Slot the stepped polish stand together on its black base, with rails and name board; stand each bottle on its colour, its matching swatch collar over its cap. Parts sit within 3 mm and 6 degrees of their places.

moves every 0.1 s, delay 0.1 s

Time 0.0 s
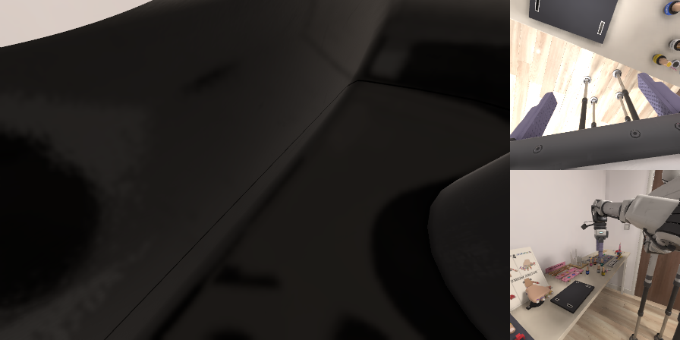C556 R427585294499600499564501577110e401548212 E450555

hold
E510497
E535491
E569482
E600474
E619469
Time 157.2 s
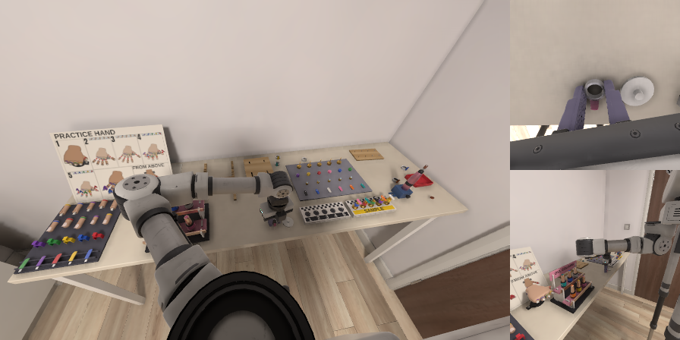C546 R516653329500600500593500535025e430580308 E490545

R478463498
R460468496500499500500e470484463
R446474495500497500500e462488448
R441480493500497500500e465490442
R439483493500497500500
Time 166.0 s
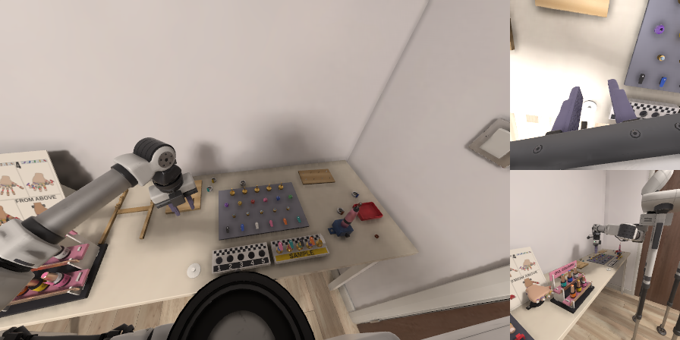C546 R446618322499600500581501559035e405561242 E490545

R564509511500460499500
R569510511500457499500
R570510512500457499500
R570511512500457499500
R570511512500457499500
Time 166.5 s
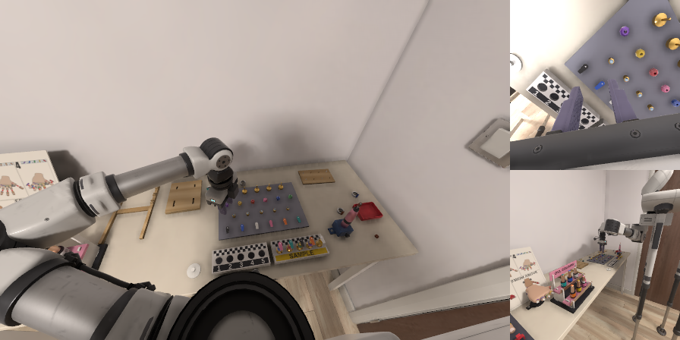C546 R477622327499600500528500596035e408555265 E490545

R569511512500456499500
R569510512500456499500
R570510512500457499500
R570510512500457499500
R569511512500456500500
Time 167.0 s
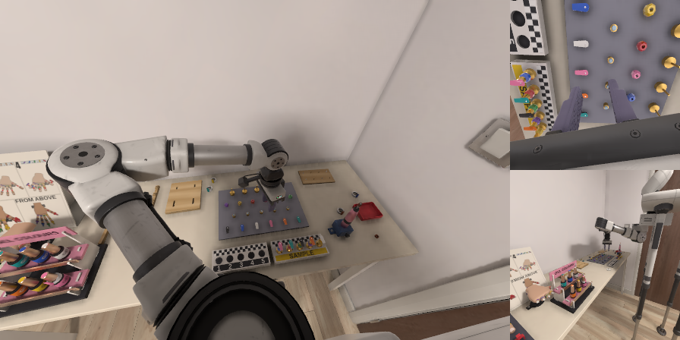C546 R512628333499600499453500588035e428550300 E490545

R569511512500456500500
R569511512500457500500
R569511512501457499500
R569511512501456499500
R568511512501456500503
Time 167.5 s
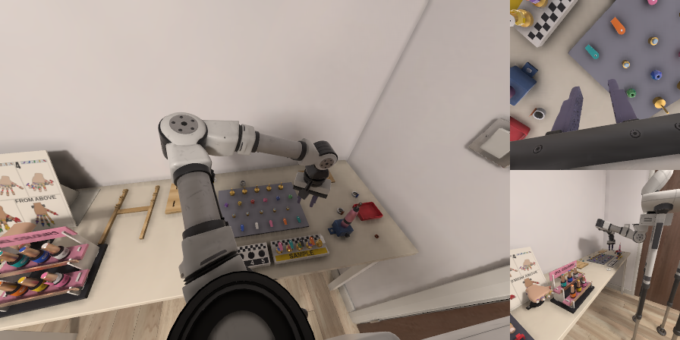C546 R548633339500600499405500531035e460550323 E490545

R568511513500457500500
R565510513500459500500
R554508511501466499500
R540507508501474500500
R522503505501485500500
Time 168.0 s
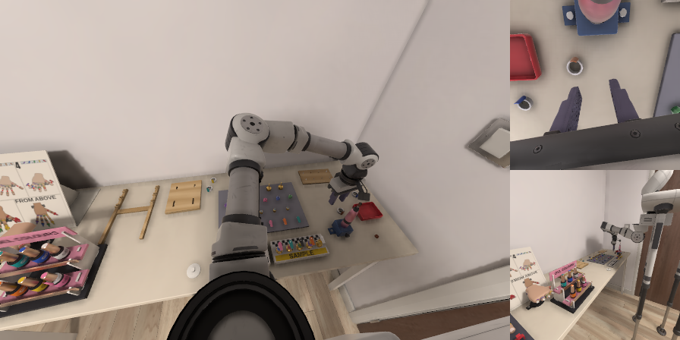C546 R580638344500600500407500463038e493555331 E490545

hold
hold
R499500500500500499500
hold
R500503499500502500500
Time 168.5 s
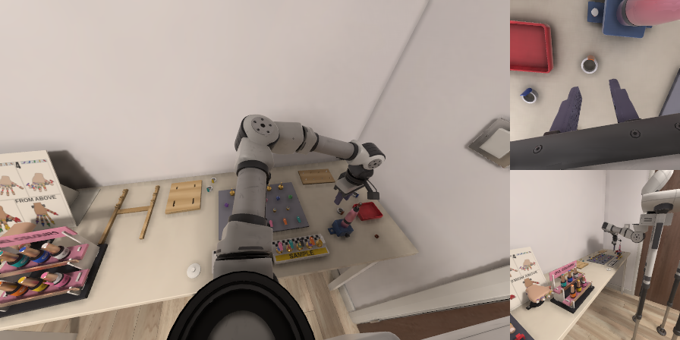C546 R584639345500600500411500455038e498556332 E490545

R505516495500509500500
R509530490500515500496
R508535490500513500500
R505530494500508499484
R502517498
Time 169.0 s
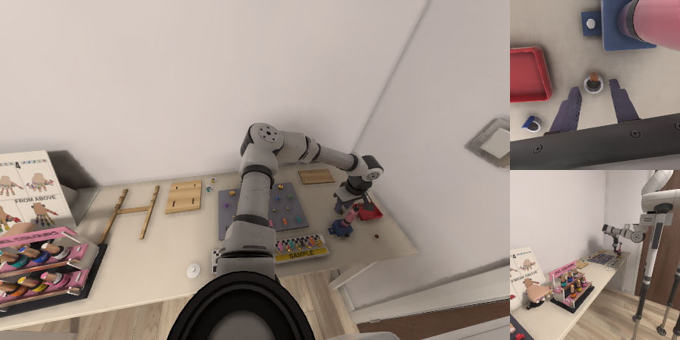C546 R587651341500600500404500471033e502563333 E490545

R500506500500501500500
hold
hold
R500501500500500500496
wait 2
R500483500
R500463501
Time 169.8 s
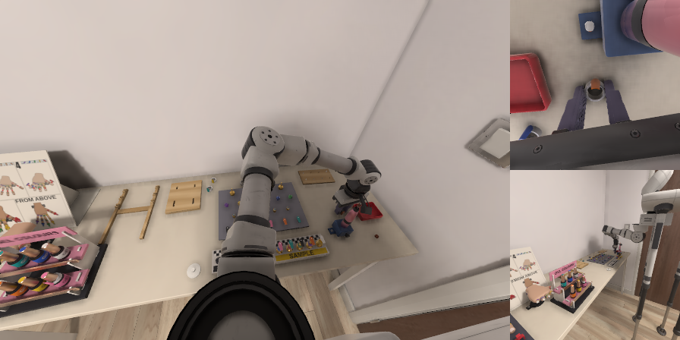C546 R587653341500600500404500472025e503564333 E490545

R500444501
R498436500
R491434498500500500500
R480440495500499500500e473475493
R461458489e455486494
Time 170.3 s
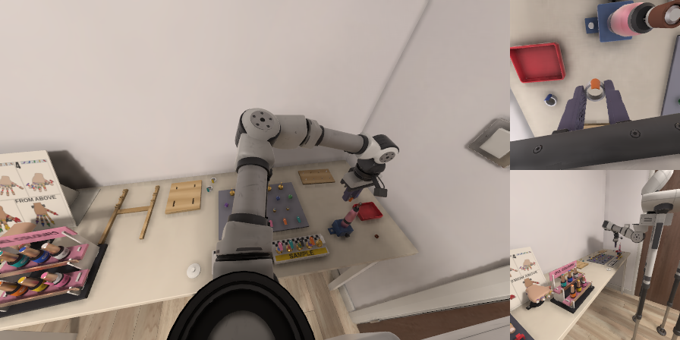C546 R584623341501600500404501472025e494547329 E490545

R444479485499499500500e440504496
R435493483499499500500e433508492
R433500482499498500500e433505485
R433502481e435499477
R433502481e436499471
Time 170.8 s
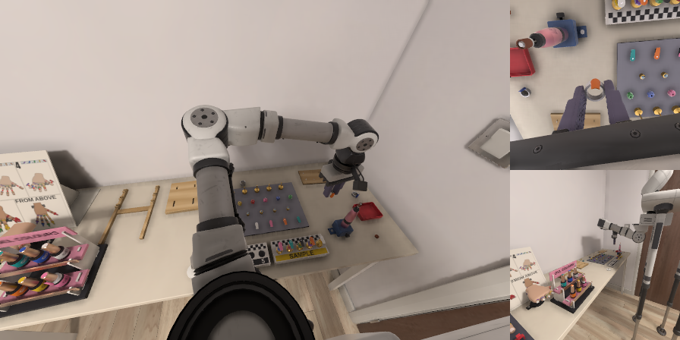C546 R555614333501600500405501470025e461547323 E490545

R433502482499498501500e437500466
R433503482e437503460
R432503481499498500500
R432503481
R433502482500499500500
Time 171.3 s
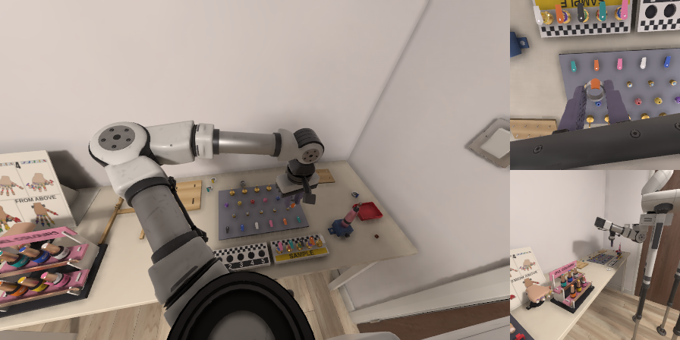C546 R523615325500600500405500468025e435548307 E490545

R433502482e450512432
R433502481500498500500e456515426
R432502481e464516421
R432502482500498501500e474507417
R432503482e483507417
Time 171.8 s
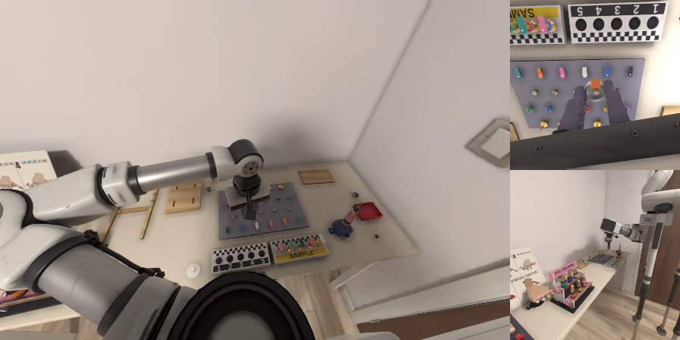C546 R489616315501600500406501466025e410554271 E490545

R432502482500499501500
R433502482
R433503482500498501500
R432503482
R432503482
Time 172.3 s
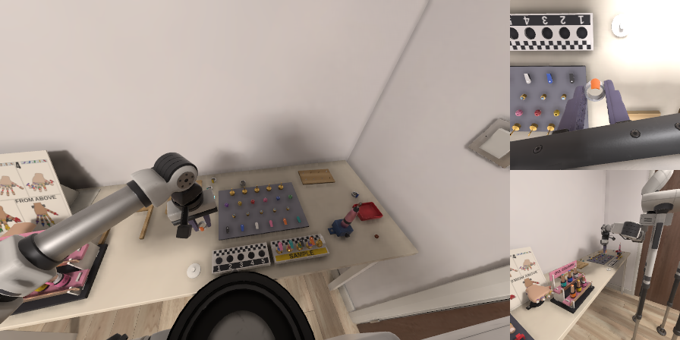C546 R451617305500600500407500463025e407561224 E490545

R432502482499499500500e511515456
R432502482499498501500
R433503482500498501500
R433503482500498501500
R432503482
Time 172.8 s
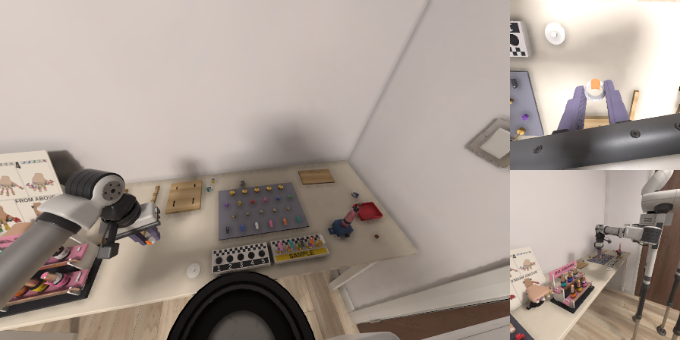C546 R417618296501600500408500461025e412567205 E490545

R432503482500499501500
R433503482500499501500
R433503482499498501500
R432502482
R432502482
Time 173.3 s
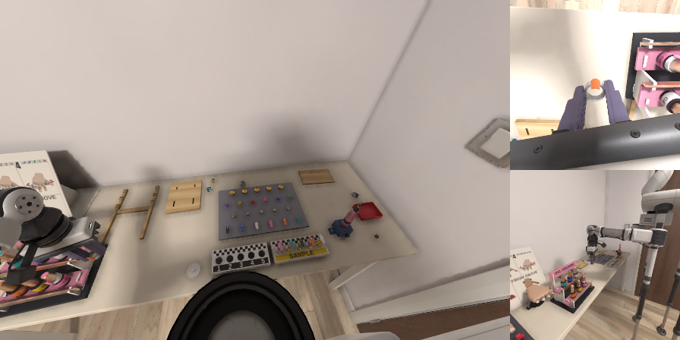C546 R385619287501600500409501459025e413568203 E490545

R433503482500499501500
R433503483500498501500e491506519
R433503483
R435503484499499501500
R440503485499499502500
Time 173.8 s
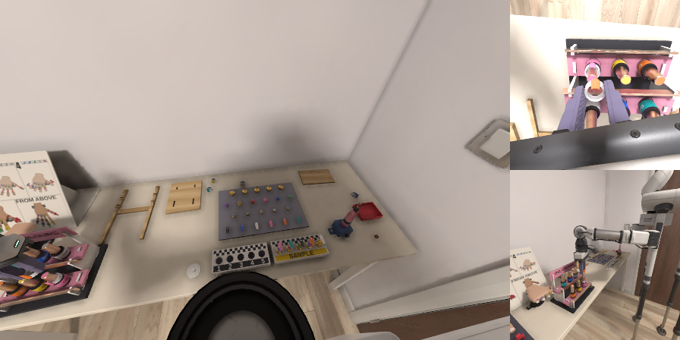C546 R351620278501600500410501457025e410570211 E490545

R453507489499499502500
R467512493
R483510498
hold
hold
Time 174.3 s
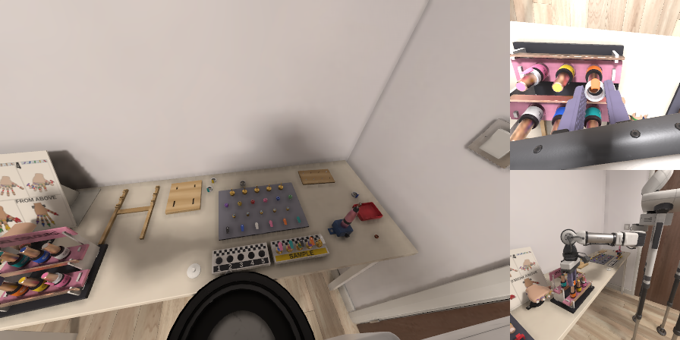C546 R330624272500600499410500456025e406571224 E490545

hold
hold
hold
R499500501
hold
hold
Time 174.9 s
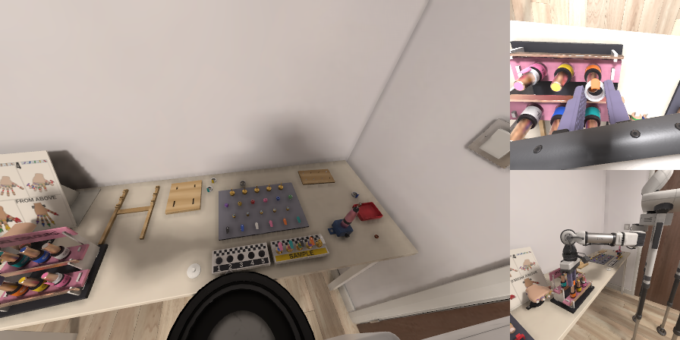C546 R330624273500600499410499456025e405571225 E490545

hold
R501505502501499499500
R502511503
R502515503
R501515501501500500500
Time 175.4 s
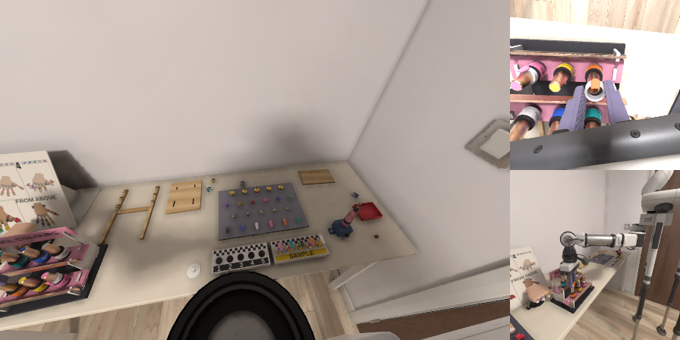C546 R330627274501600500411501455025e405573225 E490545

R500515500
R500515500
R500515500
R500514500
R500508500
